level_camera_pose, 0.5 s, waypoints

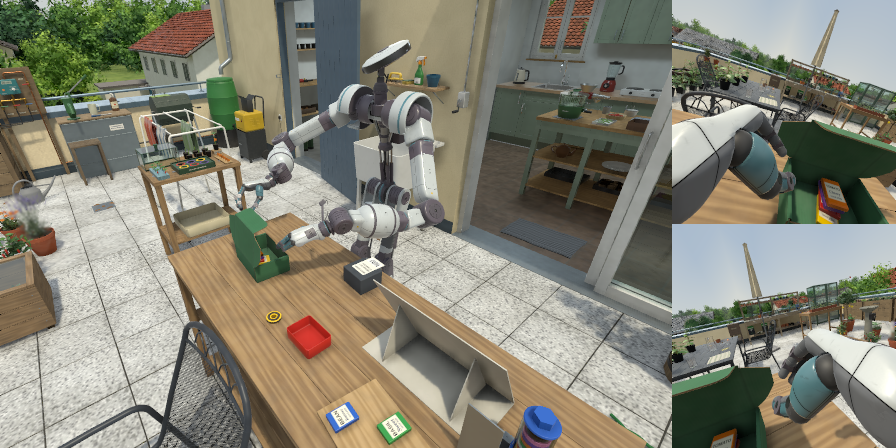R -436 732 1483, -20 66 -73, -96 -28 1, 32, tips 21 32 153, 30 84 154, 6 84 154. L -227 763 1200, -71 61 36, 55 16 82, 16, tips 21 -32 153, 23 -84 155, 9 -54 92. Base. Camera 934, -1 49 87, 100 2 0
R391683621480566427404472501032t500500500i500500500m500500500 L443691550429561536555516582016t500500500i500500500m500500500 B500500500

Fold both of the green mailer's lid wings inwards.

R378684622490554417400496509032 L441684529419554524529502596016i500501499
